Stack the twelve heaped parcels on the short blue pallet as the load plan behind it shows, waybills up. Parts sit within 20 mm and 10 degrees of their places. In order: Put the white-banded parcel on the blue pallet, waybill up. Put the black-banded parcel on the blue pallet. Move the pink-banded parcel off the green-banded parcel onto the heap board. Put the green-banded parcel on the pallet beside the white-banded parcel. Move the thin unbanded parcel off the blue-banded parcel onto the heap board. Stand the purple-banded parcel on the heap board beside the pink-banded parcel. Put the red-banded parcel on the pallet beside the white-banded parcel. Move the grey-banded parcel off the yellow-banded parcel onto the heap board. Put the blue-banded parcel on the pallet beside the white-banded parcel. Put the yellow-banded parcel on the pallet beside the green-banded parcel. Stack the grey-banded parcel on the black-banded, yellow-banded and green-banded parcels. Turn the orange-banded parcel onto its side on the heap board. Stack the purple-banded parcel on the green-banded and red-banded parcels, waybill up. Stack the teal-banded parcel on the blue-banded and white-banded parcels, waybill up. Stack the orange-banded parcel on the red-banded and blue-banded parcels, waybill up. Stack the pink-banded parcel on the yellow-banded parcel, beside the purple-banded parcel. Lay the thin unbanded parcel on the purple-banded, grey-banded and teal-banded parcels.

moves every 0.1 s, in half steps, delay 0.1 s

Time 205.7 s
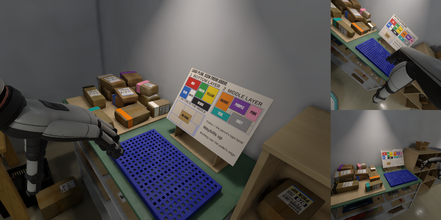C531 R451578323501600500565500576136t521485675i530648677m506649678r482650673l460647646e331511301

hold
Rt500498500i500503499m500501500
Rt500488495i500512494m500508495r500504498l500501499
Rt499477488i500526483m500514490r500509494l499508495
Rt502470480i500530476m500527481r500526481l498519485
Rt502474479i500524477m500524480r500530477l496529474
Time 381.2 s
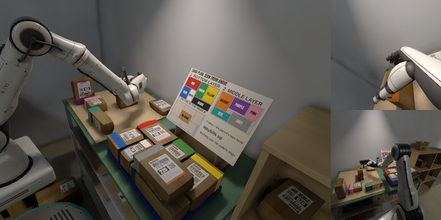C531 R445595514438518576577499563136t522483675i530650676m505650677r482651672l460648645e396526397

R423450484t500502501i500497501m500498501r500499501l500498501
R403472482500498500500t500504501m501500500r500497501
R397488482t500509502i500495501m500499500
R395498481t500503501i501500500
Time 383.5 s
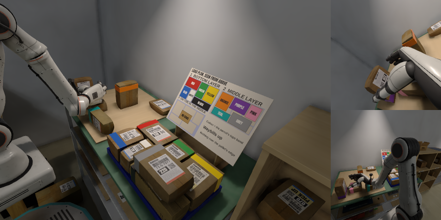C531 R385612503436518575576500565136t522485676i530648677m506648678r483648672l461643648e373516392

R471506533
R458510546
R457510549
R465508537
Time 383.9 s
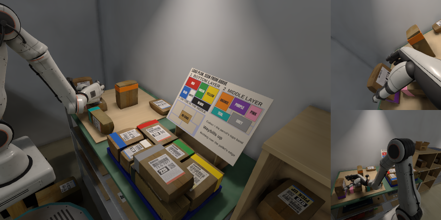C531 R379614511436517575576500565136t522485676i530648677m506648678r483648672l461643648e372517397

R478504522
R491502508
hold
hold
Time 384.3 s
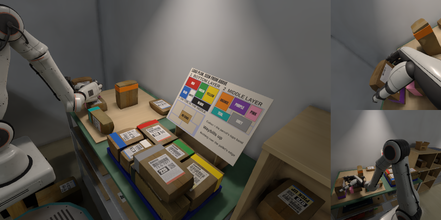C531 R375616515436518575576500565136t522485676i530648677m506648678r483648672l461643648e371518401

Rt500506501i500498501m500498500r500497500l499497502
Rt500512501i500492501m500492500r500491500l500492504
Rt500515501i500488501m500489500r500488500l500490505
Rt499512500i500501500m500489500r500488500l500491504
Rt499498500i500507498m500489500r500489500l500497501
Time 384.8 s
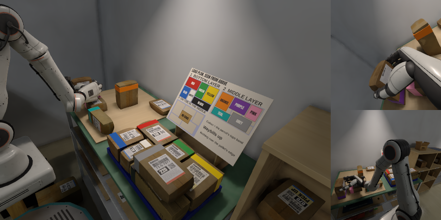C531 R375615515436518575576500565121t522496676i529638680m506638678r483638672l461634652e370518401

Rt499504501i500502500m500501500r500501500l500505498
R501498498t500515502i500493502m500501500
Rt501527502i500488503m500501500r500505500
R501494498t500525501i500489502m500496500r500500501
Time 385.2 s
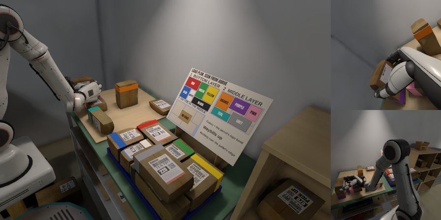C531 R375615515436518575576500565120t522499677i530643679m506636678r483637672l461637651e370518401

R501478498t500522501i500488502m500495500r500497501
R501462498i500488502m500493500l500499500
R501452498500500500500t502520501i500491502r500497500
R501454498
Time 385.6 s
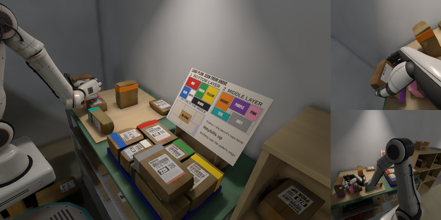C531 R375610515436518575576500565114t520502677i529639679m506637678r482637673l461637651e369517397

R501468498
hold
hold
R506470494500500500500
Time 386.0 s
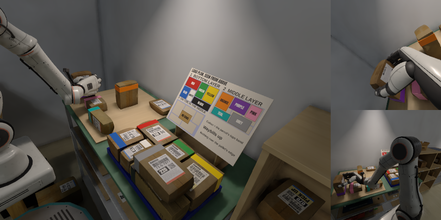C531 R375606515436518575576500565114t521502677i530640679m506636678r482637673l461637651e366514392

R515442486497500497500
R536430467492500491500
R553442452487498488500
R570454438484498484500
